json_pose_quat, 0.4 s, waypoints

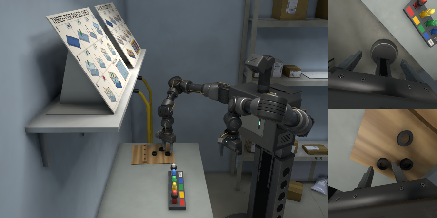R 369 -477 50, 0 0 -100, 30 -96 0, 51. L 368 117 286, 0 0 -100, 0 -100 0, 110. Base. Camera 1267 1041 1060, -46 -80 -37, -87 50 -1
{"right": {"position": [0.369, -0.477, 0.050], "rotation": [0.001, -0.989, -0.149, 0.002], "gripper": 0.051}, "left": {"position": [0.368, 0.117, 0.286], "rotation": [0.000, -1.000, -0.001, 0.000], "gripper": 0.110}, "base": [0.000, 0.000, 0.000]}

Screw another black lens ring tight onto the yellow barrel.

{"right": {"position": [0.368, -0.480, 0.021], "rotation": [0.001, -0.988, -0.154, 0.001]}, "left": {"position": [0.369, 0.117, 0.286]}}
